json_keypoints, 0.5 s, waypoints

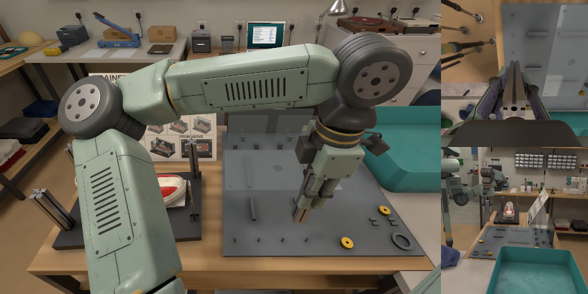R 362 -310 197, -1 -1 -100, 88 -48 0, 23. Base. Head -29 41. Camera 230 -40 536, 66 -36 -66, -48 -88 0
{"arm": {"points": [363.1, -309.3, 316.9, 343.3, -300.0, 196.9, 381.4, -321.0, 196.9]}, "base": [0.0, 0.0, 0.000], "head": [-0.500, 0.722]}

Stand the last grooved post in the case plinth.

{"arm": {"points": [468.2, -176.0, 405.0, 454.2, -169.5, 285.0, 482.7, -183.4, 285.1]}, "base": [0.1, -0.2, 0.000]}
